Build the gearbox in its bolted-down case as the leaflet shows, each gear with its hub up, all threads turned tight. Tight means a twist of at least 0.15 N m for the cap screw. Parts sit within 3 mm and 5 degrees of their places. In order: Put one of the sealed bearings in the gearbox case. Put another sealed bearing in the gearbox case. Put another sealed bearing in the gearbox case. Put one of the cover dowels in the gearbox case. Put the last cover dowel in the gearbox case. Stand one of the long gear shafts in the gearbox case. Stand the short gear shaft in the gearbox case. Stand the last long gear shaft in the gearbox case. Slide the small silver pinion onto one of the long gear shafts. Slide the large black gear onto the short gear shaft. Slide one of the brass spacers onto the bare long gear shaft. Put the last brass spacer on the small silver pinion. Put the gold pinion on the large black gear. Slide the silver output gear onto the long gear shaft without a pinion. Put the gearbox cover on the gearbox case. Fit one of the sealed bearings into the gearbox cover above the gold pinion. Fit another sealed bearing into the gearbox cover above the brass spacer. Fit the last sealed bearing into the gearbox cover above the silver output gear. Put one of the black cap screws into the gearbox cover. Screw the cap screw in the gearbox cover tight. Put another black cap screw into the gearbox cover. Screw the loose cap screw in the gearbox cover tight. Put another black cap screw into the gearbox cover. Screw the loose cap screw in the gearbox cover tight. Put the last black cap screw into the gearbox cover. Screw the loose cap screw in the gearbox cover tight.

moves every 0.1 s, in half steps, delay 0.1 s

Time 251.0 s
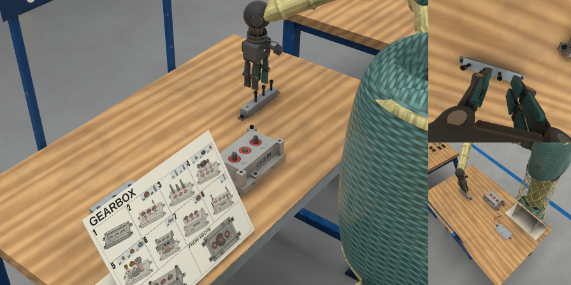C538 R527786705500600500436500423040e636682682

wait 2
R498516498500500500479
R498532498
R498536498
R498530500
R500520498
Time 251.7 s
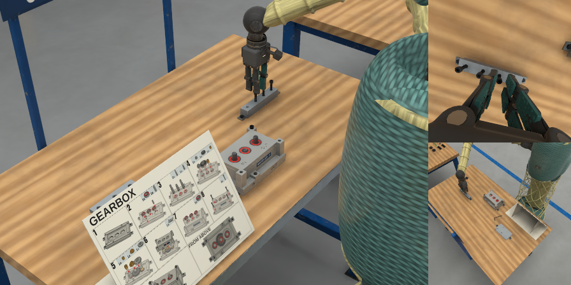C538 R527792705500600500436500423019e634683682

R500512498
hold
hold
R500498498500500500481
hold
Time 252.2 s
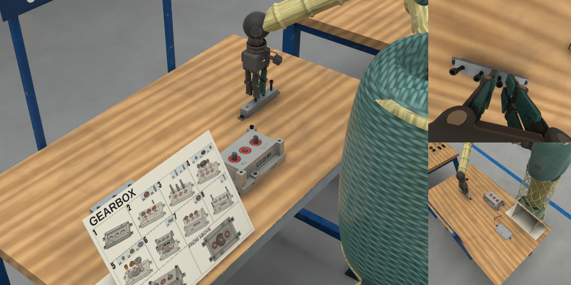C538 R527795705500600500436500423019e633684682

hold
hold
R498500500
hold
hold
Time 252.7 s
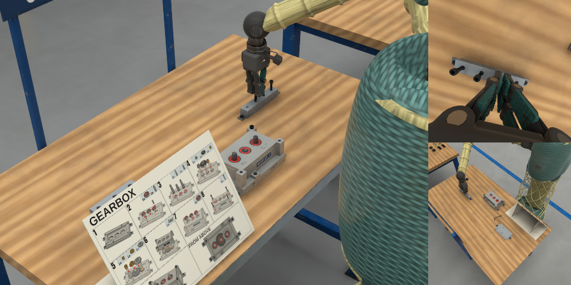C538 R527795705500600500436500423004e633684682

hold
R500484498
R500466498
R498456498
R498458496
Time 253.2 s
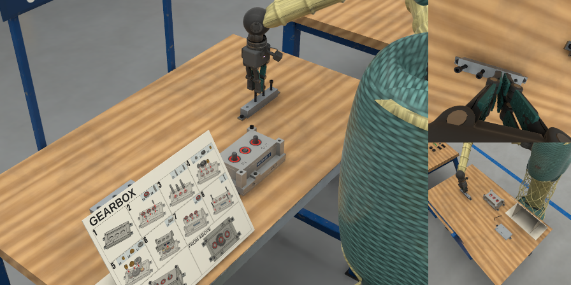C538 R527789705499600500436500423004e635683682

R499458492500496500500
R498462486500486500500
R496468467500466500500
R492476449500444498500
R489478436500430498500
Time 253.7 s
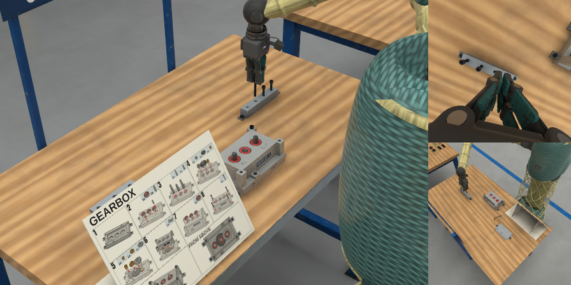C538 R526780698499600501457500410004e638680681

R486476432500424500500
R488476430498424500500
R490476430498424500500e500500500
R488476430498424500500
R488476430498424500500
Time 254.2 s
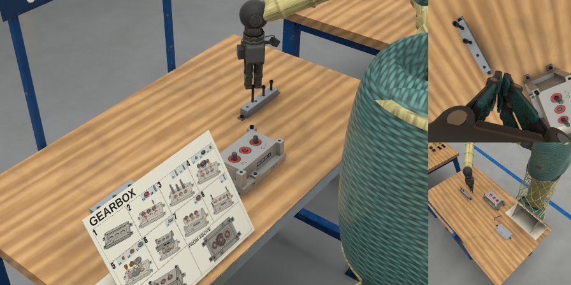C538 R523774680500600500527501404004e637678681

R488474430500422500500
R488476430500422500500
R488476430498424500500
R488476430498424500500
R488478430498422500500
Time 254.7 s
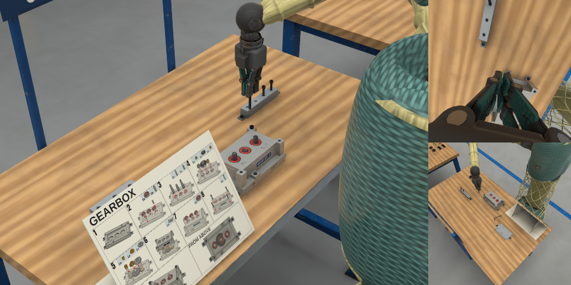C538 R520768663500600500580500440004e634675681

R488480430500422500500
R488484430500424500500e472494501
R488488428500424500500
R488492428498422500500
R488494428498422500500
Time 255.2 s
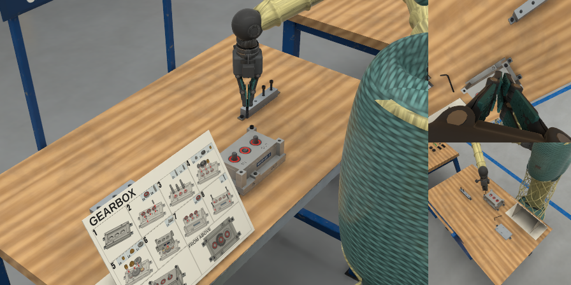C538 R517764642500600500599500517004e625671681

R488500426500424500500
R488504426500424500500
R488508428500424500500e448496496
R488512430500422500500e446500496
R488518430498422500500e440500493
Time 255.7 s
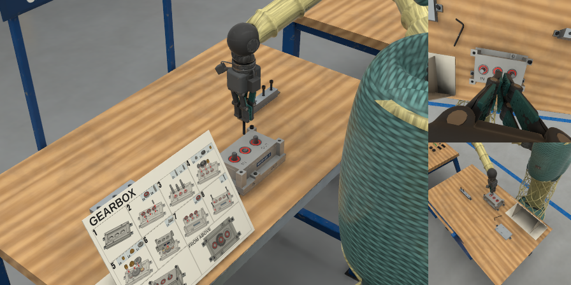C538 R514765625500600501568499573004e614669680

R488522430498424500500e440500493
R488526432500424500500e438506493
R489526434500424500500e439504491
R491528441498430502500
R490526449498438502500
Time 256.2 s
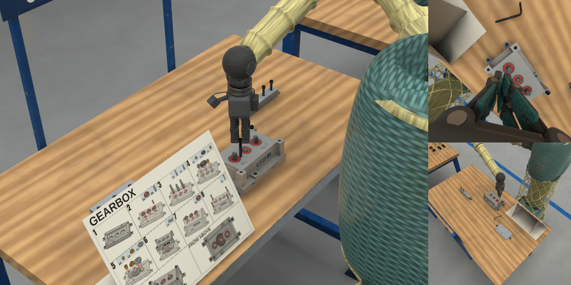C538 R511773605500600501497499600004e594669677

R494522461500452500500
R497514473500468500500
R498506486500484500500
hold
hold
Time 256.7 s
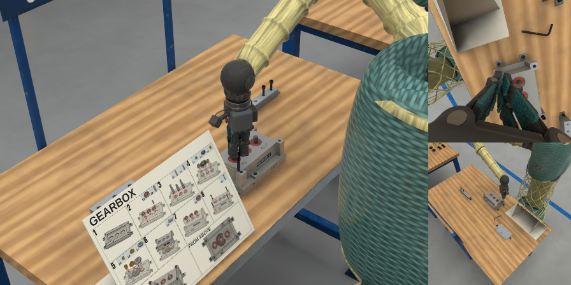C538 R510776599500600501470499596004e587670676

hold
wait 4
R502500500
R506502501
R508504503500498502500
R508504503
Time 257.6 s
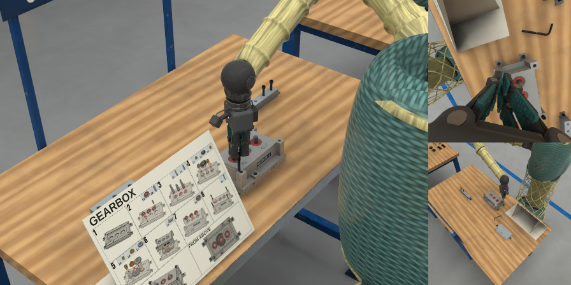C538 R510777599500600501471499596004e588670676

R508506501498500500500
R504508500
R500508500
R498508498
R500510498
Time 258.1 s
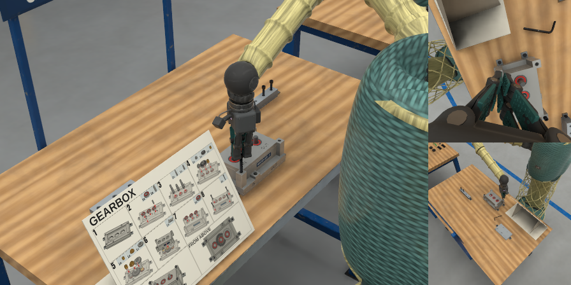C538 R511778600500600500470500595004e589671676

R500510498
R500510500
R500510500
R500510500
R498510498
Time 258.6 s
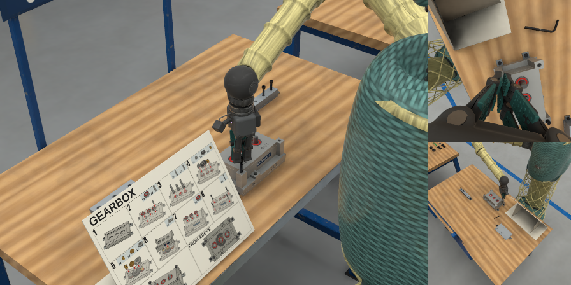C538 R511782600500600500470500595004e588673676

R500510498e498512502
R500510500
R500512500
R500512500
R500510500
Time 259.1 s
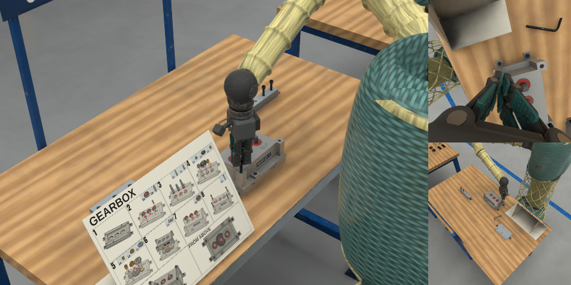C538 R511785600500600500470500595004e587675677

R500510498
R500510498
R498510500
R498510500
R500510498
